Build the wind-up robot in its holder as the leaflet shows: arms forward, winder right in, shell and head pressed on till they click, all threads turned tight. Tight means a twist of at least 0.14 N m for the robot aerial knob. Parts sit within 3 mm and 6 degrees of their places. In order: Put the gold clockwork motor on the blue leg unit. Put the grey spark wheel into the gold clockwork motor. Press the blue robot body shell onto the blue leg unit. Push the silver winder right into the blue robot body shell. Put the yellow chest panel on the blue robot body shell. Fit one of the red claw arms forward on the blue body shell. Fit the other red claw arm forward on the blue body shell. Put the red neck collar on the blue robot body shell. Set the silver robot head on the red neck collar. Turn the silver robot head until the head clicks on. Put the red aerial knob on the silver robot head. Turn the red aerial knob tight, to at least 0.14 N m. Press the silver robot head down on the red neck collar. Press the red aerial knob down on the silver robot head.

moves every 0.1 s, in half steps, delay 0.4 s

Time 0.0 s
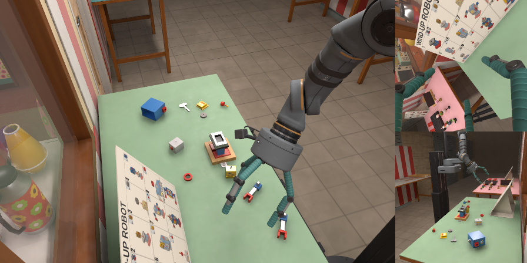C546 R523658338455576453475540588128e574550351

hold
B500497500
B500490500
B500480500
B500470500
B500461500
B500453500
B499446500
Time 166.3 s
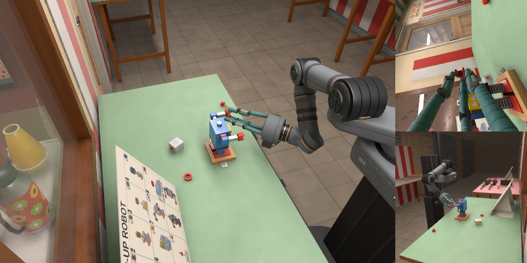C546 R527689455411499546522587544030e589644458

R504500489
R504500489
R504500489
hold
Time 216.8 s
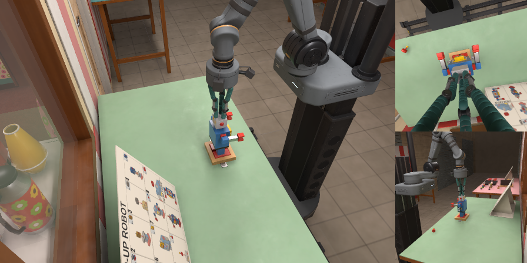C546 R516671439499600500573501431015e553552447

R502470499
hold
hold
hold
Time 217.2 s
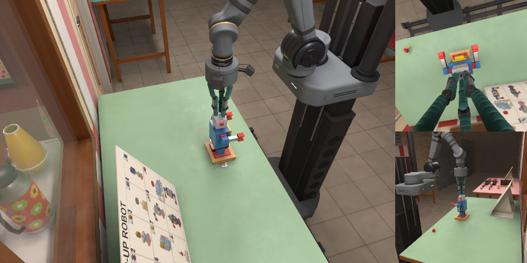C546 R516666439500600500573500431015e557551448

R500500500500488500540
R500500500500476500540
R498502501500472500540
R498504501500468500540
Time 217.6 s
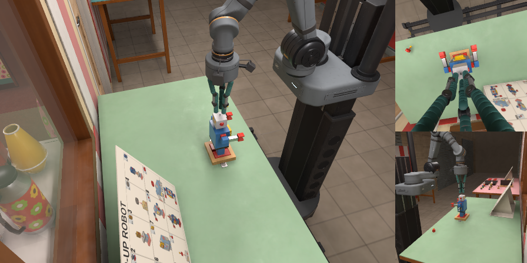C546 R516665439500600500573500431015e558551448

R500506500501466502540
R500506500501466502500
R500508500500468500500
R500510500500472500500
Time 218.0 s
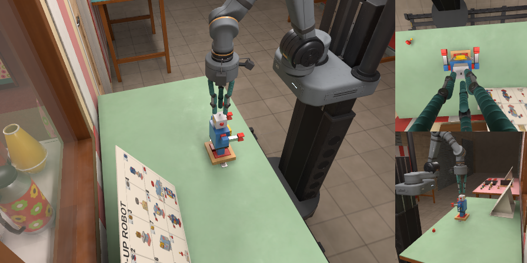C546 R515665439500600501585500448035e557551449

R500512500500480500500
R500512500500488500500
R500512500
R500512500
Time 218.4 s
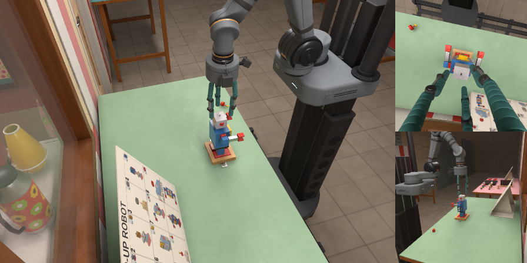C546 R515667439499600501595501470066e556551449

R500512500500500500500
R500512500
R500510500
R500506500
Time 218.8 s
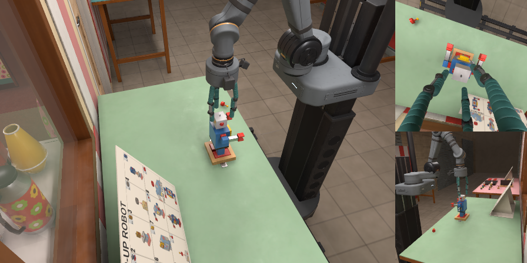C546 R515670439499600501597501475066e554551448

R500502500
hold
R500500500500500500460
R500500500500500500460
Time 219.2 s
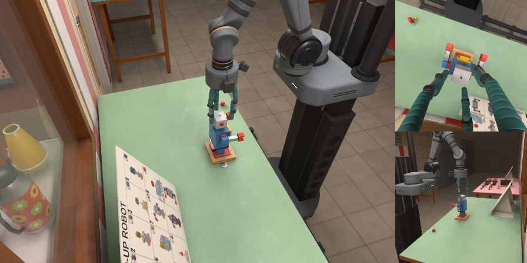C546 R515672439499600501597501475066e552552448

R500500500500500500460
R500500500500500500460
R500500500500500500460
R500500500500500500490
R500500500500500500490
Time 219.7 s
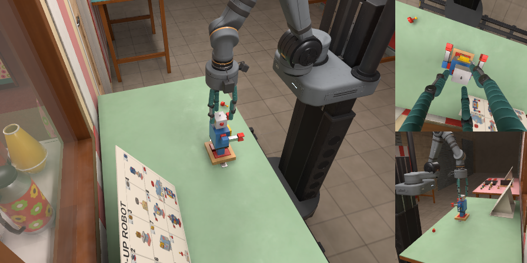C546 R515672439499600501597501475054e552552448

R500500500500500500490
hold
hold
hold
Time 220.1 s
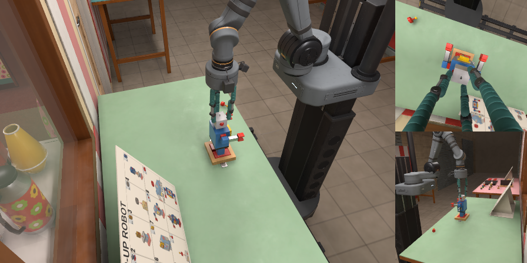C546 R515672438499600501597501475047e552552448

hold
R500500500500514500500
R500500500500532500500
R500500500500550500500
R500502500500560500500
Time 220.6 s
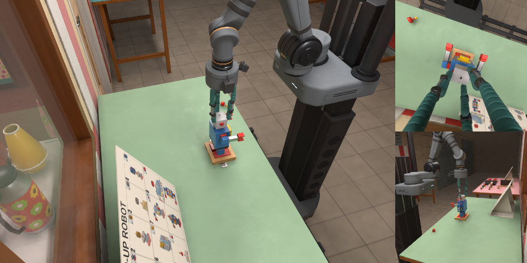C546 R515672438499600501597501475046e552552448

R500502500500552500500
R500500500498538501500
R500500500498532501500
R500502500500530500500
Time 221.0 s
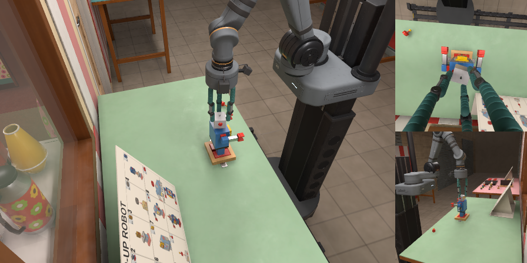C546 R515672439500600501583501444046e552552447

R500502500500530500500
R500500500500534500500
R500500500500554500500
R500502500500572500500
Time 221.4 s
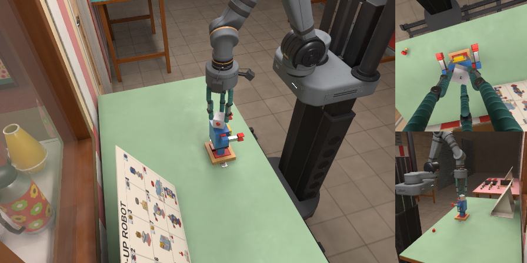C546 R515672439499600501566501424046e553553447

R500502500501560502500
R500500500501540502500
R500500500498532501500
R500502500498530501500
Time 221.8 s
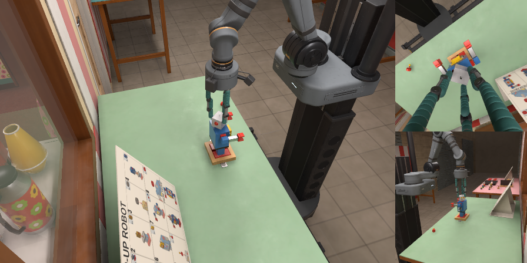C546 R515672439500600501538501408046e553553447

R500502500500528500500
R499502498500532500500e505506493
R499502498500554500500
R500500500500572500500
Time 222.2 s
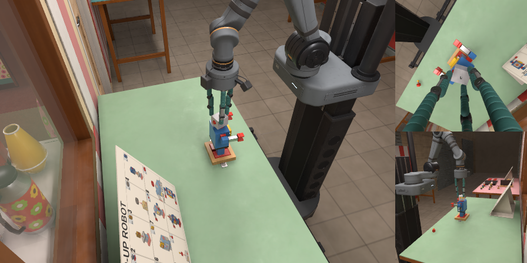C546 R515672439499600501504501400046e554553446

R500500500498562501500
R500502500498542501500
R499502498500532500500
R499500498500528500500
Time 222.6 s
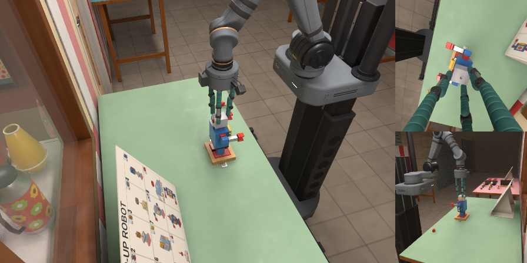C546 R515672439499600501466501406046e555554445

R499500498500528500500
R500502500498534501500
R500502500498554501500
R499500498500576500500
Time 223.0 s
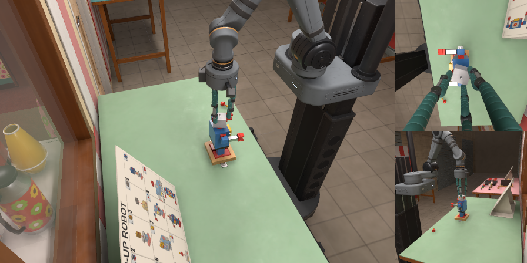C546 R515672439500600501442501419046e555554445

R499500498500586500500
R499502498499586503500
R499500498499580503500
R499500498498572501500
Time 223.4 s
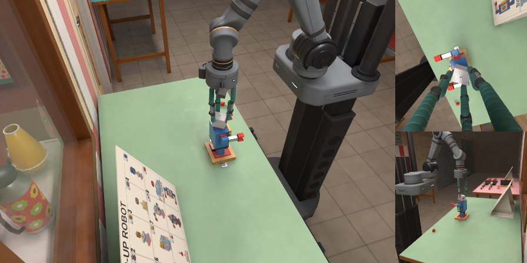C546 R515672439500600501414500448046e555555445

R499502498498558501500
R499502498500540500500
R499502498500522500500
hold
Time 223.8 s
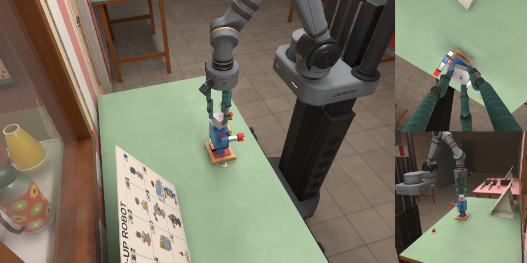C546 R516672439499600501400499499046e556555444

hold
R499504498
R499506498
R499510498
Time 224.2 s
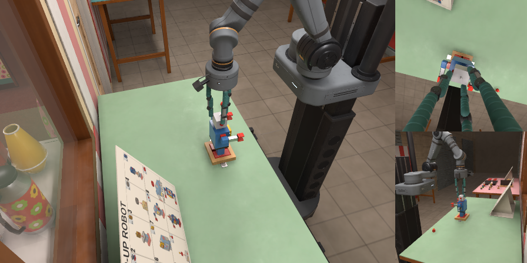C546 R516672439500600501403499525046e556556444

R499512498
hold
hold
R499506498
R499500498498498501516
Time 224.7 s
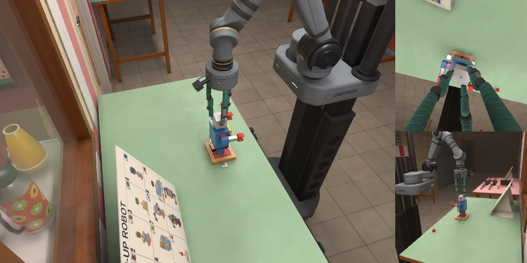C546 R516672439499600501403499526046e556556444

hold
R500498500
hold
hold
hold
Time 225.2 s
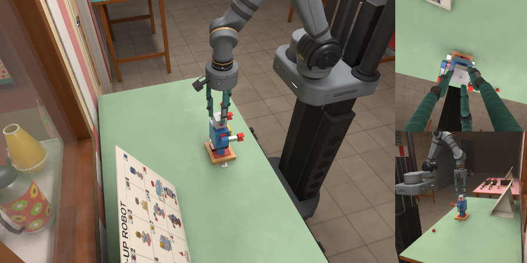C546 R515672439499600501403499525052e557556444

R499482498
R501458497
R502434499
R501424502
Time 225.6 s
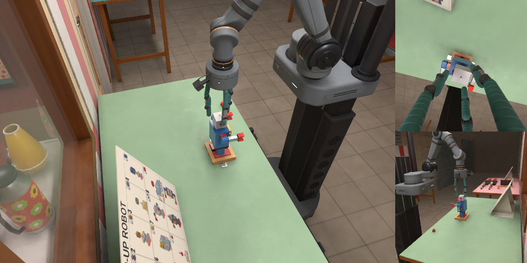C546 R515672439499600501403499525063e557555444

R500450500
R500484500
hold
hold
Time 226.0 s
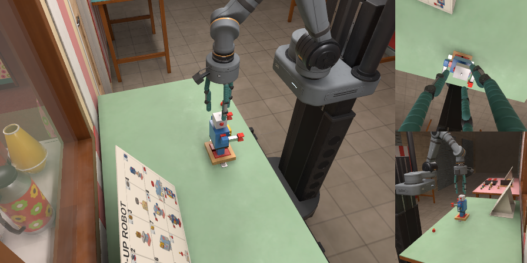C546 R516661438498600501403498525063e565551446

hold
B500503495
B500508487
B500515477
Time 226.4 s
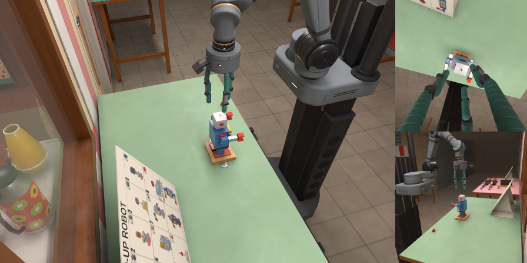C546 R515657438499600501403499525063e565551446

B500521468
B499526459
B498532451
B496537444
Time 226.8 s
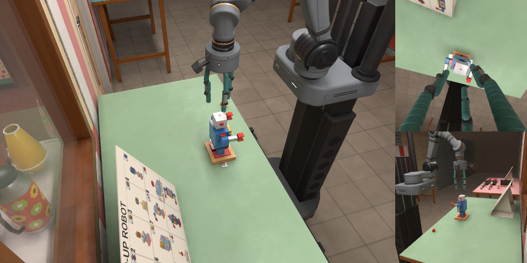C546 R515657439499600501404499528063e565551445

B494542438
B492546432
B489549428
B485552423
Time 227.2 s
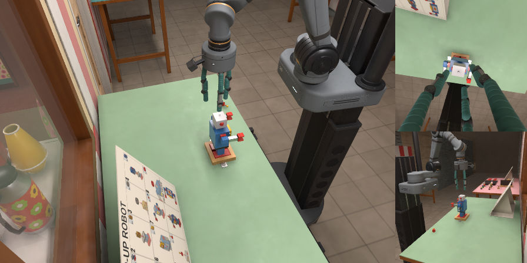C546 R512657441499600501408499540063e562551439

B481553420
B477553419
B474552420
B472550420
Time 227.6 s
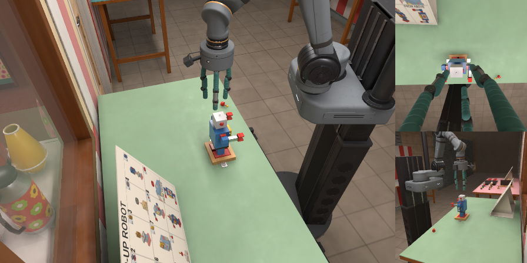C546 R512657442499600501417499556063e561551433

B470546422
B468541425
B468537429
B470533434
